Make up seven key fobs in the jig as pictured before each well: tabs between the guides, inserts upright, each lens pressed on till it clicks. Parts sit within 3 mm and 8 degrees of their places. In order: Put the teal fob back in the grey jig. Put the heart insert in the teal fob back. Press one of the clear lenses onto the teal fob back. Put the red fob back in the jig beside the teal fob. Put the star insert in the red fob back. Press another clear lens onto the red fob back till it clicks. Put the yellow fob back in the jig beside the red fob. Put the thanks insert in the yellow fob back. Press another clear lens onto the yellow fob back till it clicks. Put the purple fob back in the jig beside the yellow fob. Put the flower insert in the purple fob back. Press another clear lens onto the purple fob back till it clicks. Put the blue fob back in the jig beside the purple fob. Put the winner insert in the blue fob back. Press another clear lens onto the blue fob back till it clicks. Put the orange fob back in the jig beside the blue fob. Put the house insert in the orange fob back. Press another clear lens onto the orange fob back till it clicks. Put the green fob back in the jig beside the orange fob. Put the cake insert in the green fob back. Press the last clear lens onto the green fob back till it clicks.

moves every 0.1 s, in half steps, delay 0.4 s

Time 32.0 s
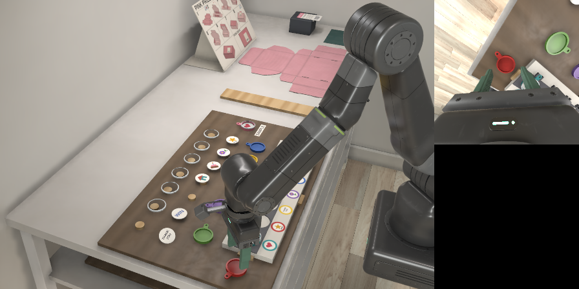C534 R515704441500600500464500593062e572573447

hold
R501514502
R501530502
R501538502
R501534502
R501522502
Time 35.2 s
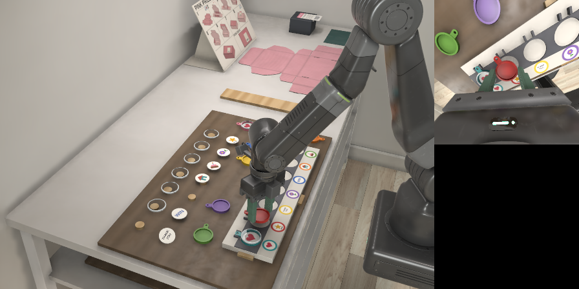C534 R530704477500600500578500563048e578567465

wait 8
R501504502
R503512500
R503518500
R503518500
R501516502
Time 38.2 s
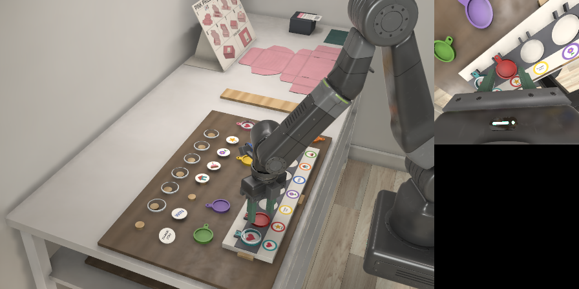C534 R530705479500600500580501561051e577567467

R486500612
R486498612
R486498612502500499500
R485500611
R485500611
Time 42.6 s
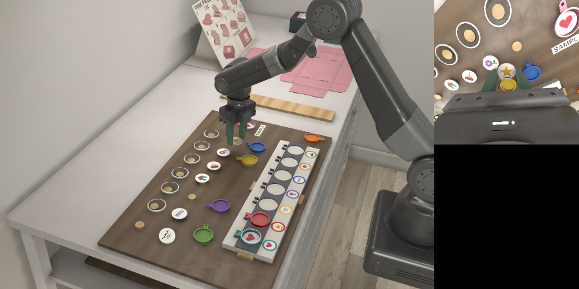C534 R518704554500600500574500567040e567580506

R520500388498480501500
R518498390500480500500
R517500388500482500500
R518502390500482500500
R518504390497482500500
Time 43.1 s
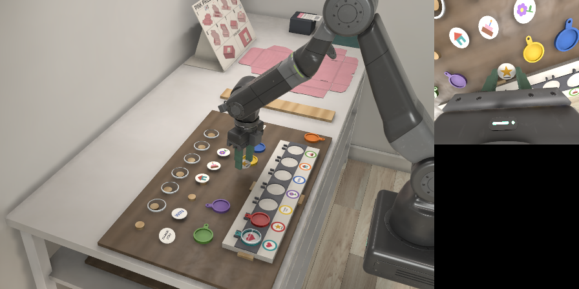C534 R523704524500600500560500580040e571572489

R518504390497482500500
R517504401498486501500
R515502418500490500500
R511502444499494498500
R506500469497496500500
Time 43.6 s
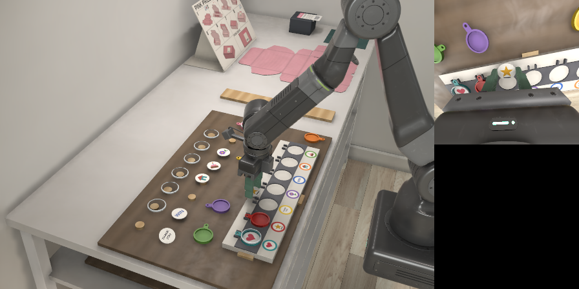C534 R527705497500600500547500588040e574569476

R503500487498498501500
hold
hold
hold
hold
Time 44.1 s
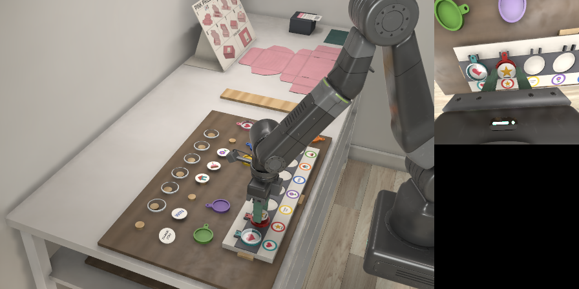C534 R531706477500600500539500592040e576567465

hold
R503504500
R503510503
R503512503
R503510503
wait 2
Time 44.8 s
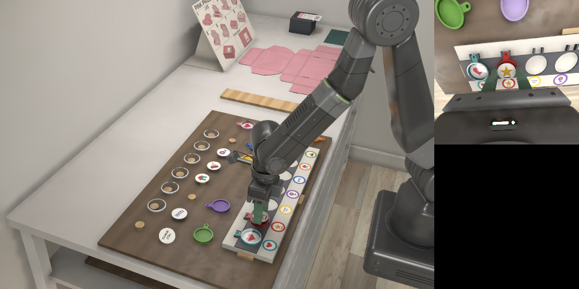C534 R531706477500600500538500592040e576567465

hold
R502498499500500500510
R502498499500500500507
hold
R501500502
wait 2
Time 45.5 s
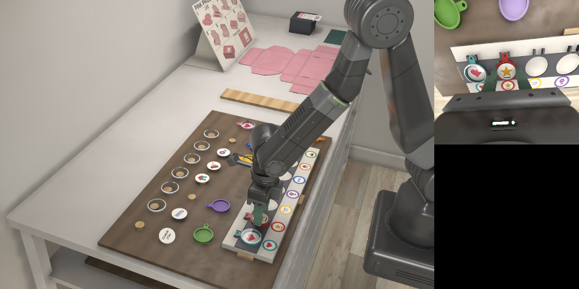C534 R531708477500600500538500592040e574569465

R503492500
R503482500
R494478502500500500514
R477480506
R449486511
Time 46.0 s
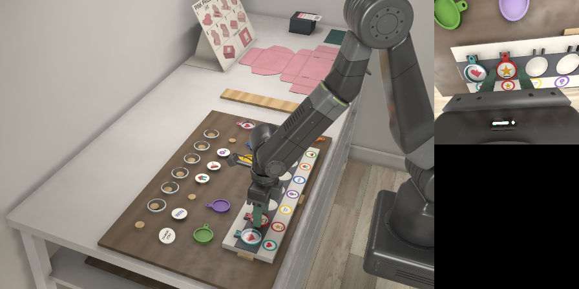C534 R531708478500600500538500592047e574569465

R421494518
R404500522
R398500524
R397498522
R397498522
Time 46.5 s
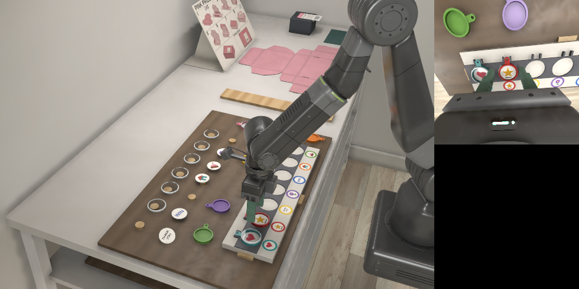C534 R523704479500600500538500592061e572570467

R397500522
R398502524
R398504524
R400510523
R411512521
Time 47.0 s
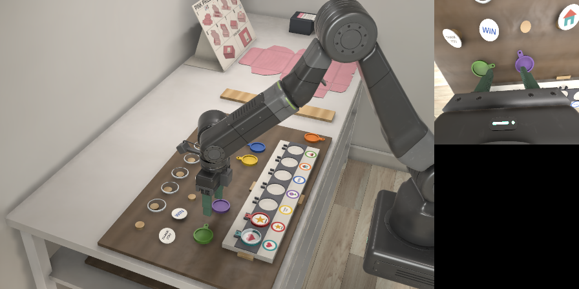C534 R494704485501600500538500592061e557581470

R429512517
R450508512
R474504506
R491500502
R498498501
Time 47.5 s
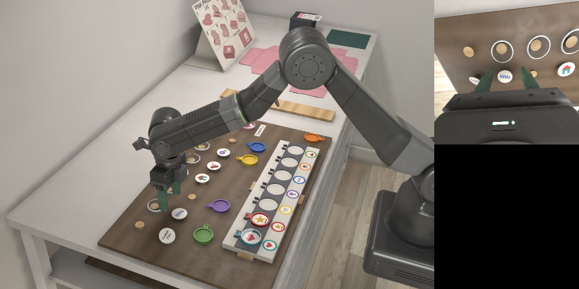C534 R468707490501600500538500592061e542598473

hold
hold
hold
R503502500
R503508500
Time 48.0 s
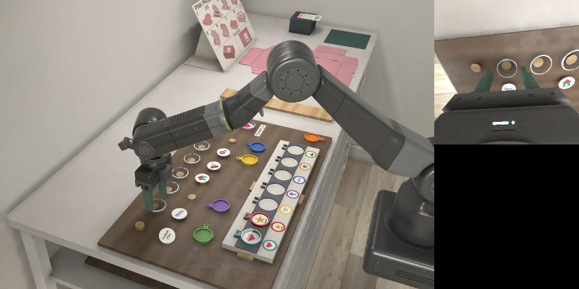C534 R462708491500600500538500592061e540601473

R503512500
R503514500
R503512500
R503506500
R503502500500500500477
hold
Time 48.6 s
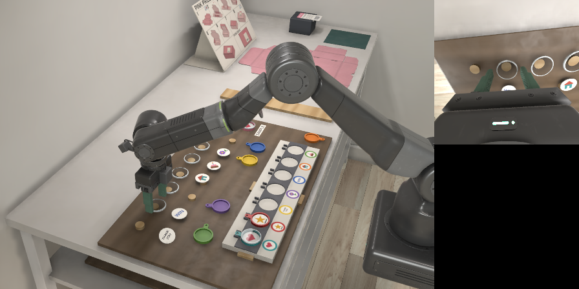C534 R462710491500600500538500592061e539603473

R501498502
hold
hold
hold
R503492500
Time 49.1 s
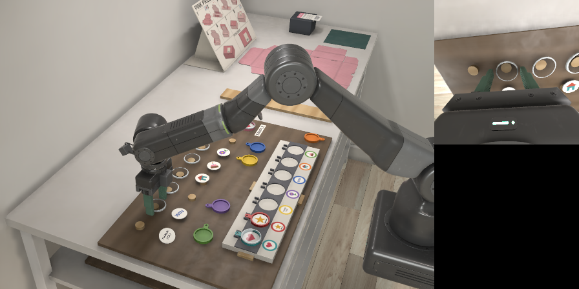C534 R462711491500600500538500592048e539603473

R503480500
R510468500
R522458495
R546462490
R577478484
R597492480
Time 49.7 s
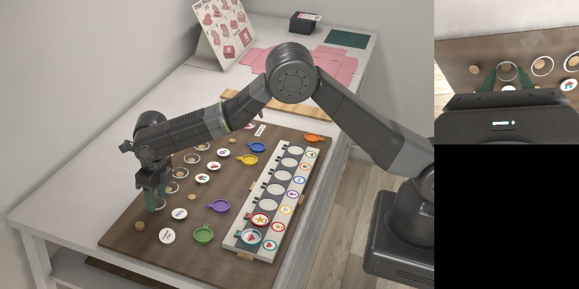C534 R462709491500600500538500592048e539602473

R606498478
R609498478
R610498477
R609498475
R608500477
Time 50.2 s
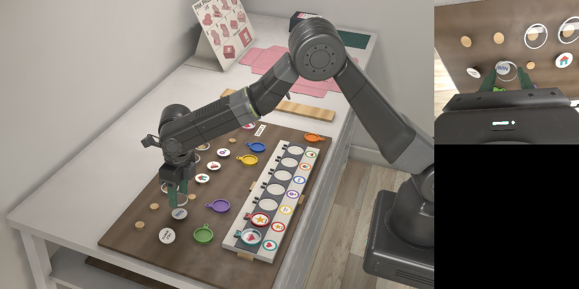C534 R483703487500600500538500592048e553585471

R606502478
R606504478
R596504481
R580504484
R555504488
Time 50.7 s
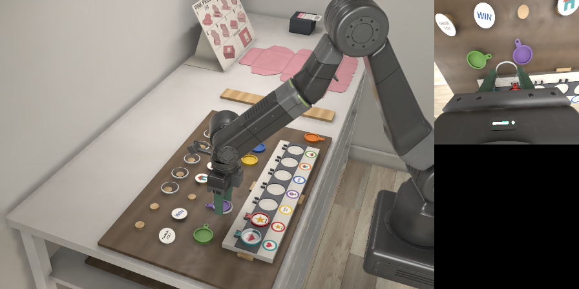C534 R512703481500600500538500592048e569572468

R531502493
R513502497
hold
hold
hold
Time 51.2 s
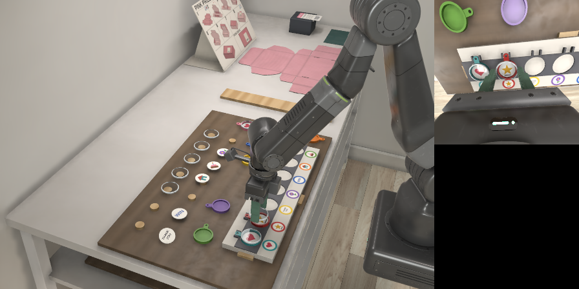C534 R530705477500600500538500592048e577567466

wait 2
R501502502
R501508502
R503510500
R503510500
R501508502
R501508502
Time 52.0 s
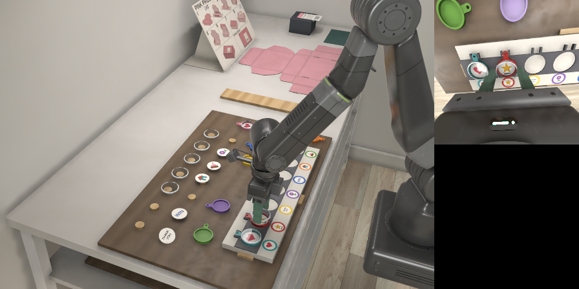C534 R531705477500600500538500592048e576567466

R503508500
R503510500
R503514500
R503518500
hold
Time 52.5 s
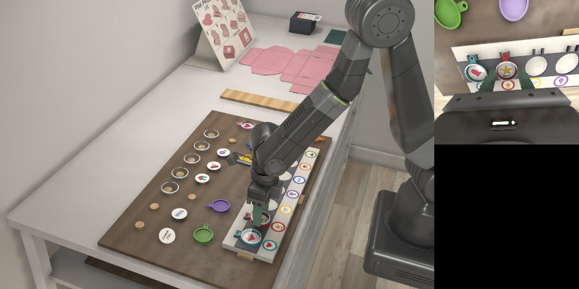C534 R531708478500600500538500592048e574568465

hold
R502506499
R503498500500500500510
R503498500500500500508
hold
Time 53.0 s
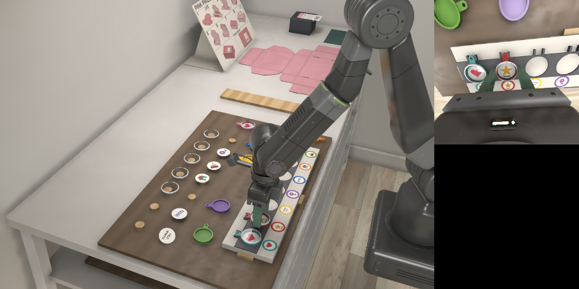C534 R531708478500600500538500592048e574569465

hold
hold
R500498500
R500496500
R501488502
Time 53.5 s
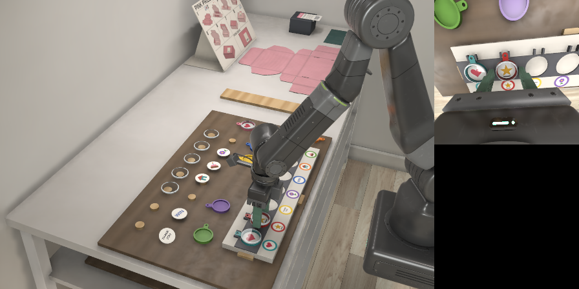C534 R531708477500600500538500592056e574569465

R503478503500500500506
R501478517
R499484537500498500500
R499492568
R498496592500496500500
R498500605500496500500
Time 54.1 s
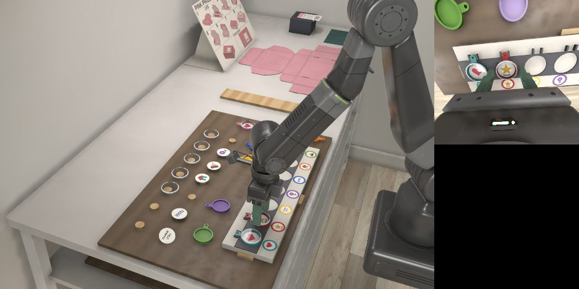C534 R531705478500600500538500592056e577567466

R500500608500494500500
R499500609501494502500
R498500608501494502500
R498500608502494499500
R498504608502494499500
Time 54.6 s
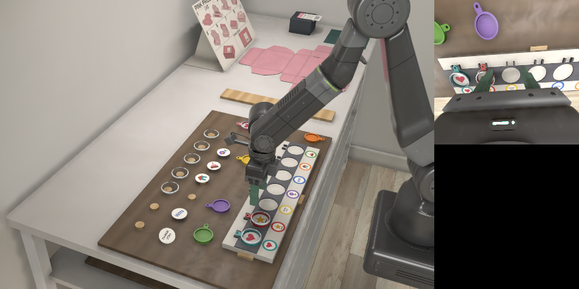C534 R530704500500600499536500593062e575568479

R498508605
R499512599501496502500
R500512585
R499510565
R499506540
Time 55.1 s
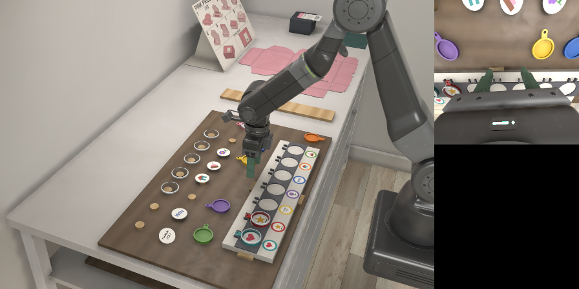C534 R528704527500600499530501595062e573572493

R500504518502498499500
hold
hold
R502498499
hold
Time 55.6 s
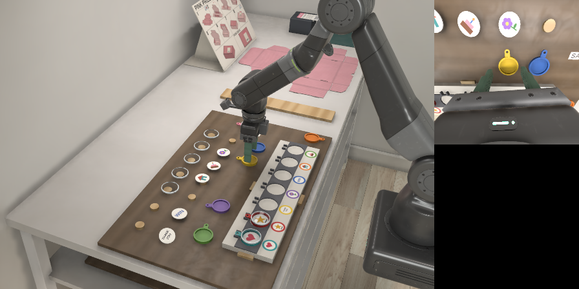C534 R528707548500600499529501596062e570578505

hold
hold
hold
R500498497
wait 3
R502504499
R500514497
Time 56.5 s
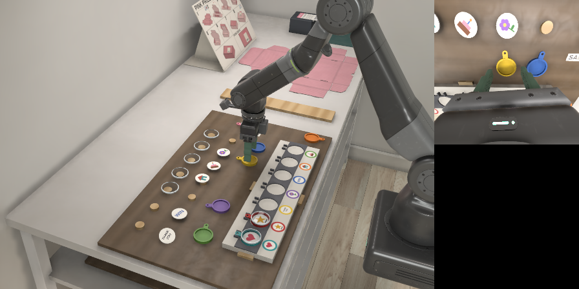C534 R527708548500600500528500596062e569578505

R500522497
R502524499
R502518499
R502510499
R503504497501500502482
hold
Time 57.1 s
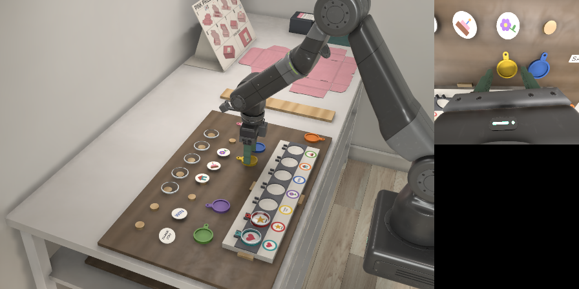C534 R527711548500600500528500596062e567580506

R502498499
hold
hold
hold
R502492499
